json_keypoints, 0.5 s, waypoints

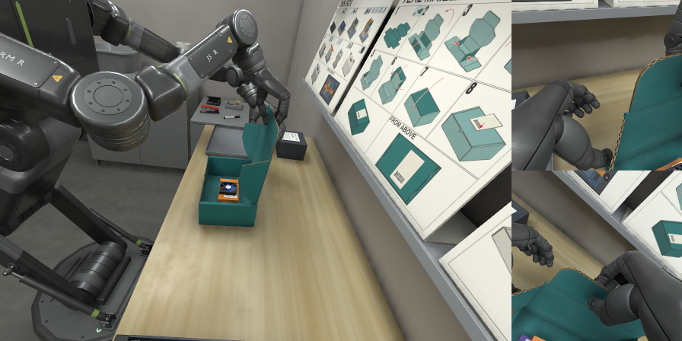R 574 42 1066, 0 0 -100, 99 14 0, 0, tips 14 40 123, 21 53 123, 3 52 125, -13 53 122, -28 54 110. L 575 135 977, 4 -61 -79, -100 -9 2, 63, tips 11 -9 124, 21 -87 125, 4 -87 125, -13 -87 122, -28 -90 109. Base. Camera 553 -571 1303, 1 84 -55, 99 8 13
{"right": {"points": [574.4, 41.4, 1185.7, 564.6, 40.2, 1065.7, 584.4, 42.9, 1065.7], "thumb": [14.3, 40.3, 122.7], "index": [20.5, 52.5, 123.0], "middle": [2.9, 52.1, 125.0], "ring": [-12.9, 52.8, 122.4], "little": [-27.9, 54.2, 109.8]}, "left": {"points": [570.2, 208.5, 1071.9, 534.4, 131.3, 977.8, 616.6, 138.9, 976.5], "thumb": [10.9, -9.2, 123.9], "index": [21.1, -86.9, 125.1], "middle": [3.8, -86.7, 125.1], "ring": [-12.5, -86.9, 121.9], "little": [-27.7, -89.6, 108.8]}, "base": [0.0, 0.0, 0.000]}

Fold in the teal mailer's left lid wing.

{"right": {"points": [573.8, 43.0, 1186.7, 564.2, 42.2, 1066.6, 584.0, 44.8, 1066.7], "thumb": [17.1, 68.9, 107.9], "index": [20.0, 41.5, 117.7], "middle": [4.5, 42.9, 119.8], "ring": [-12.1, 47.1, 119.1], "little": [-27.8, 52.7, 109.4]}, "left": {"points": [595.1, 160.8, 1070.3, 562.6, 80.9, 976.2, 648.3, 95.2, 974.6], "thumb": [18.8, -4.6, 124.6], "index": [21.1, -87.0, 125.1], "middle": [3.8, -86.9, 124.6], "ring": [-12.5, -87.0, 121.9], "little": [-27.3, -89.6, 108.6]}, "base": [0.1, 0.0, 0.000]}
